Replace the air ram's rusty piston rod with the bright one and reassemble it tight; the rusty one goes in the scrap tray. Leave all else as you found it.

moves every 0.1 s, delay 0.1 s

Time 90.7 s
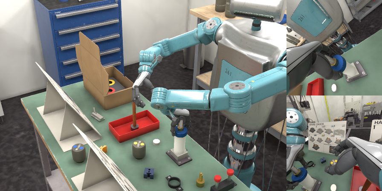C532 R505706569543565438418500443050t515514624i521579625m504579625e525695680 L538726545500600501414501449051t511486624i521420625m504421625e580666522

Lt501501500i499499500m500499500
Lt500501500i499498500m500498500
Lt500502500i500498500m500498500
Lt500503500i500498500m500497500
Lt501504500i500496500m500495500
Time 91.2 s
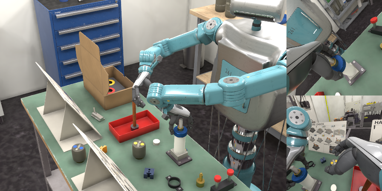C532 R505706569543565438418500443050t515514624i521579625m504579625e525695680 L538726544500600500408500461057t512489624i520416625m504418625e580666523

Lt502503500i501497500m500496500
Li501499500
Lt502501500
L500501500500492500500
L500501500500473500500
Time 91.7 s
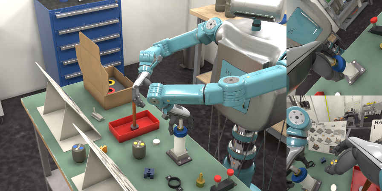C532 R505706569543565438418500443050t515514624i521579625m504579625e525695680 L538726544500600500410500457063t514492624i521414625m504414625e580666522

L500502500500457500500e519503465
L500502499500450500500
L500502500500448500500t501496500i500505500m500504500e532500455
L500501500501448500500t501490500i500511500m500510500
L500500500501456500500t500488500i500513500m500512500
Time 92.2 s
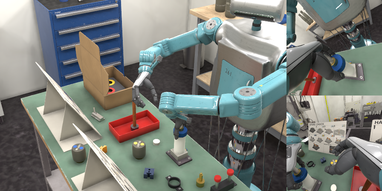C532 R505706569543565438418500443050t515514624i521579625m504579625e525695680 L538727544500600499476499403056t515489624i521418625m504418625e594667502

L500500500501475501500t500499500i500501500m500499500
Lt503487499i499507499m500501499
Lt506472495i498516497m500506498
Lt506462490i499524495m501511497
Lt505464490
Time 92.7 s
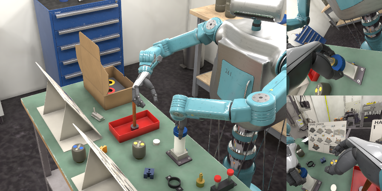C532 R505706569543565438418500443050t515514624i521579625m504579625e525695680 L538727544500600500497500400050t514485624i522420625m504421625e599667497

L500500501500506500500t505462489i498528494m501513497
L500500501500521500500e484500515
L500500501500534500500
L501500500500540499500
L502500500500535499500t497462488
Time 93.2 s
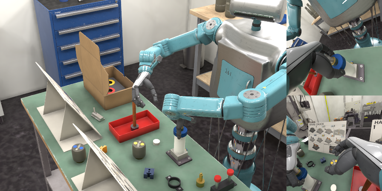C532 R505706569543565438418500443050t515514624i521579625m504579625e525695680 L537727545499600501457500410049t523485624i520419625m503423625e590668506

L503500500500520499500
L503500499499508500500t493463489m502510498
L504500498499503500500
Lt491464490i502527494m502509498
L503500498t491465490
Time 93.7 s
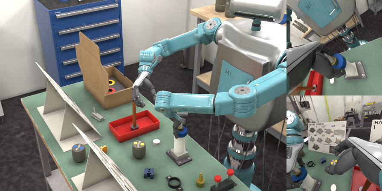C532 R505706569543565438418500443050t515514624i521579625m504579625e525695680 L537727545499600501443500418048t522485625i518420625m503423625e587668510

Lt495479496i502516498m501505499
Lt500496500i500503500m500501500
Lt501501500i500499500m500499500
Lt501501500i500498500m500499500
Lt501501500i500498500m500498500
Lt501501500i500498500m500498500
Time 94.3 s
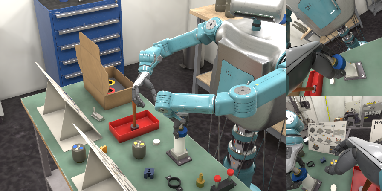C532 R505706569543565438418500443050t515514624i521579625m504579625e525695680 L538727545500600500442500418054t522488625i518417625m503421625e587668510

Lt498508499i501493500m501493500
Lt496507500i502492500m501491500
Lt495505500i502495500m501493500
Lt495501500i502500500m501498500
L500496500t497503500i501498500m500496500
